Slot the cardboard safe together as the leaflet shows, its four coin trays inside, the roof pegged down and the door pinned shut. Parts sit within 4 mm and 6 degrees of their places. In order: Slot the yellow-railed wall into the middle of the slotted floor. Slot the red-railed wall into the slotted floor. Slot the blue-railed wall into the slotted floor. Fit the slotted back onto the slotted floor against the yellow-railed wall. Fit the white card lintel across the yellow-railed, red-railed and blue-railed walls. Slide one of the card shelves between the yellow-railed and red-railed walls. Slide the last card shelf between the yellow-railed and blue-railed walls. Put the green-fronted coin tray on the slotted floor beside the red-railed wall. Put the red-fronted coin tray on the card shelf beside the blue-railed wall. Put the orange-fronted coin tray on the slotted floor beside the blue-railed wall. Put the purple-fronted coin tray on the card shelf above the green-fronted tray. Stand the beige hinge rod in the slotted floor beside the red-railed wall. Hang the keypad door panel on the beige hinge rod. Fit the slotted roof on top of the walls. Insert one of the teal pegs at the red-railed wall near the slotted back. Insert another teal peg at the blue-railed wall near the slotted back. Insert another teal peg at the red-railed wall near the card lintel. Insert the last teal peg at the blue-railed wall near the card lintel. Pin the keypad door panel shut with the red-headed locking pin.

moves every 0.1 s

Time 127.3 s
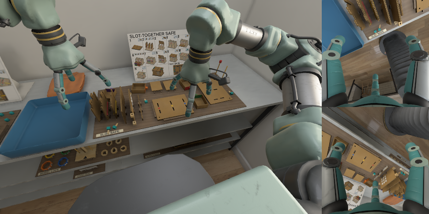C549 R527581336500600500405500470142t500418647i571541647m429541647e593543332 L434568335500600500595500530142t500582647i571459647m429459647e388519283 E482549

R500499499 L500499498
B502497499
B506488498
L501499500 B513475495
B519463493
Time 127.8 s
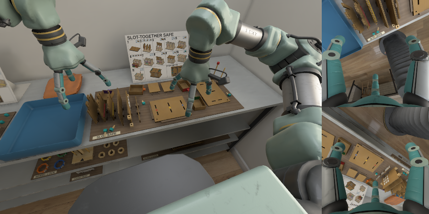C549 R528580337501600500405501469142t500418647i571541647m429541647e594543333 L435568336501600500595499530142t500582647i571459647m429459647e388520284 E482549

B524454491
B526447490
B528444489
R499497496 B528444489
B527447489
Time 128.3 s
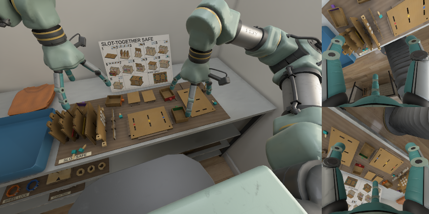C549 R527581336500600499405500470142t500418647i571541647m429541647e590543329 L434568335500600500595500530142t500582647i571459647m429459647e385519280 E482549

B524453490
B520462492
B514472494
B508484497
hold
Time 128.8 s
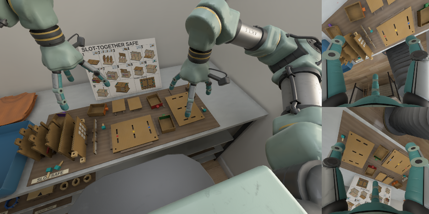C549 R526581335500600499405499470142t500418647i571541647m429541647e591543330 L433568334499600499595501530142t500582647i571459647m429459647e385519280 E482549

hold
hold
hold
hold
hold
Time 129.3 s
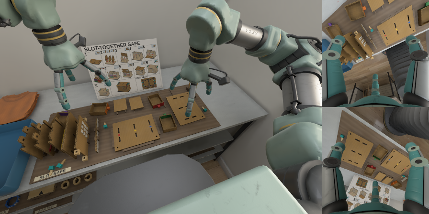C549 R527581336500600500405500470142t500418647i571541647m429541647e594543332 L434568335500600500595500530142t500582647i571459647m429459647e388519283 E482549

hold
hold
hold
hold
hold
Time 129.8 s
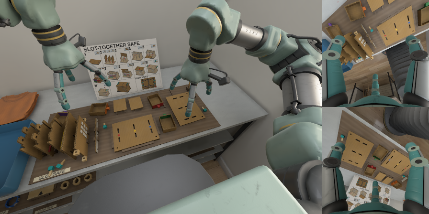C549 R527581336500600500405500470142t500418647i571541647m429541647e594543332 L434568335500600500595500530142t500582647i571459647m429459647e388519283 E482549

hold
E501500
E516505
E542513
E565520
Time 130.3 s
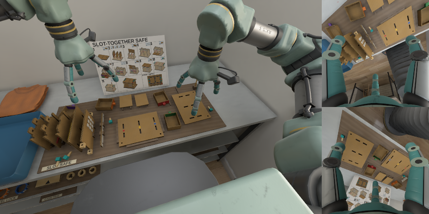C551 R536580334500600500402500478142t500418647i571541647m429541647e602542323 L444568341500600500598500522142t500582647i571459647m429459647e393519293 E487550

E571522
E554517
hold
hold
hold
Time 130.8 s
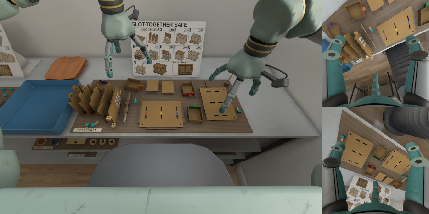C555 R558579324500600500400500501142t500418647i571541647m429541647e620541299 L470567351500600500600500499142t500582647i571459647m429459647e409518317 E500554

hold
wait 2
R506501501500493500500 L492504498t500497500i498501500m502501500
R513504503500484500500 L483509498t500489500i490506500m510506500
R523508506500473500500 L472517498t500488500i490506500m510506500
R530510509500464500500 L464522497t500490500i491506500m509505500
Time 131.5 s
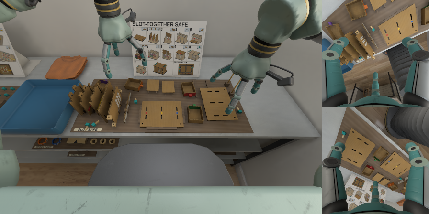C555 R562581325500600499401500485142t500418647i571541647m429541647e622541296 L465569351500600500600500499128t500572647i562464647m438464647e405520316 E500554

R537513511501457500500 L456528497t500493500i491505500m509505500
R540514512501453500500 L452531497t500495500i490505500m510506500
R539514512501454500500 L449532497500501500500t500495500i490505500m509505500
R535512511500458499500 L449532497t500494500i490505500m509505500
R528510509500467499500 L449532497t500493500i490506500m510506500
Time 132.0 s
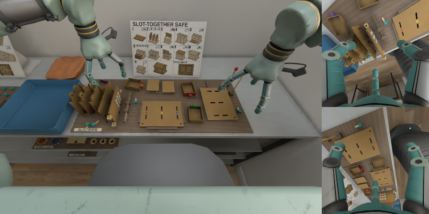C555 R578587330499600500430499429142t500418647i571541647m429541647e631541285 L445583351500600500600500498101t500562647i549472647m451471647e389528308 E500554

R521507506501475499500 L450532497t500492500i490506500m510506500
R512503503501485500500 L453530497t500492500i490506500m510506500
L458526497t500492500i490506500m510506500
L467521497t500492500i490506500m510506500
L476515498t500491500i489506500m511506500
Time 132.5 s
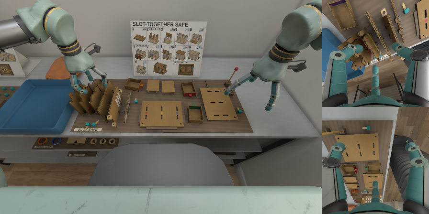C555 R584589332500600500448500415142t500418647i571541647m429541647e633541282 L426595351500600500600500498070t500550647i534480647m466480647e378536299 E500554

L486508498t500489500i489507500m511506500
Lt500488500i489506500m511506500
Lt500487500i495503500m505503500
Lt500487499i496503499m505503499
Lt500490499i498501499m502501499
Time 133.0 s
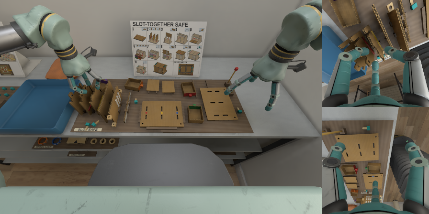C555 R584589332500600500448500415142t500418647i571541647m429541647e632541282 L423598350500600500600500498039t500531647i522487647m478487647e376537298 E500554

L500499499t500493497i488507495m513508495
Lt500498500i499500500m501501500
R499498498 Lt500494498i493504497m507504497
L500498498t500483493i482510489m518510489
Lt500501501i501500501m499499501
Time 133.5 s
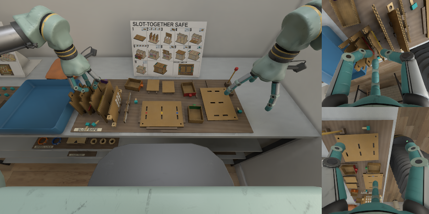C555 R584589332500600500448500415142t500418647i571541647m429541647e632541282 L423598350500600500600500498012t500518643i510494642m490494642e376537298 E500554

Lt500505504i510495505m490494505
Lm487492506
Lt500502501
hold
L500502499i501499500
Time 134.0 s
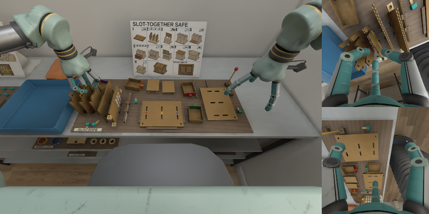C555 R584589332500600500448500415142t500418647i571541647m429541647e632541282 L423598350500600500600500498030t500523646i520489647m480489646e376537298 E500554

L500509499
L500517498
L499523498501500499500
L499524498t500496500i495503500m504502500
L499521498
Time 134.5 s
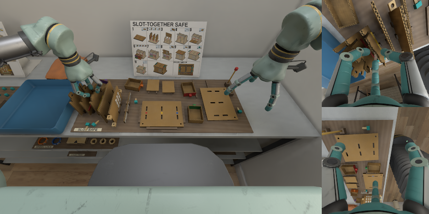C555 R584589332500600500448500415142t500418647i571541647m429541647e632541282 L423605350501600500600499498029t500522646i519489647m481489646e375541297 E500554

L500515498t500496500m504502500
Lt500496500i495503500m504503500
Lt500496500i495503500m504502500
Lt500496500i495503500m504503500
Lt500496500i495503499m504502500
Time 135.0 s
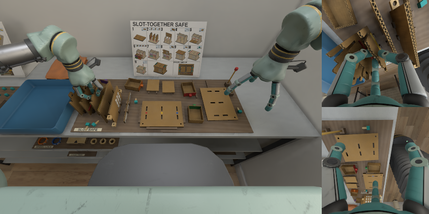C555 R584589332500600500448500415142t500418647i571541647m429541647e632541282 L423609350501600500600499498013t500515646i512493647m487492647e375543297 E500554

Lt500496500i495503499m504503500
Lt500501500i499500500m504503500
Lt500501500m505503500
Lm505503500
Lt500497499i497502498m503502498
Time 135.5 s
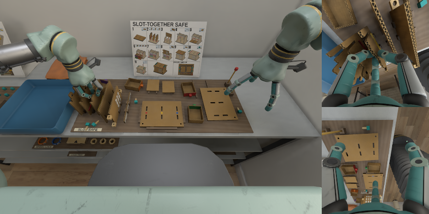C555 R584589332500600500448500415142t500418647i571541647m429541647e632541282 L423609350501600500600499498008t500515647i510494647m492495648e375543298 E500554

L500494499t500492496i491506494m508505494
L500486499t500487494i485509491m513508491
L500479499t500487493i486509491m513509490
L500477499i486509491
L500481499
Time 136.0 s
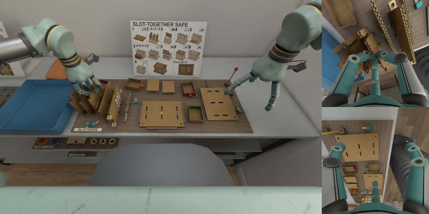C555 R584589332500600500448500415142t500418647i571541647m429541647e632541282 L423604350501600501600499498002t500513646i506496645m494496645e375541297 E500554

L500488499
hold
hold
hold
L500488499
L500476499
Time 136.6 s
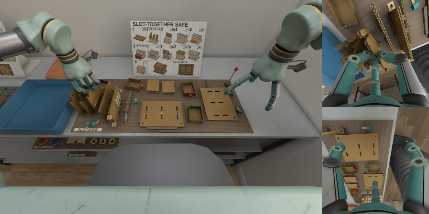C555 R584589332500600500448500415142t500418647i571541647m429541647e633541282 L423601350501600500600499498002t500513646i506496645m494496645e375539297 E500554

L500459499m512509492
L502449498
L513444496
L527446495
L544459493
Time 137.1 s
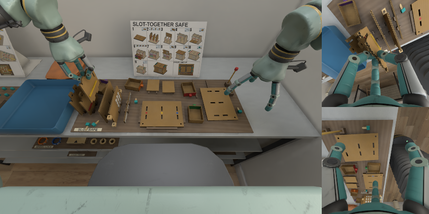C555 R584589332500600500448500415142t500418647i571541647m429541647e633541282 L426581350501600501600499498002t500513646i505496645m494496646e378528298 E500554

L556473492500501499500
L564487491
L566495491m511510492
L567498490
L567499490501500499500
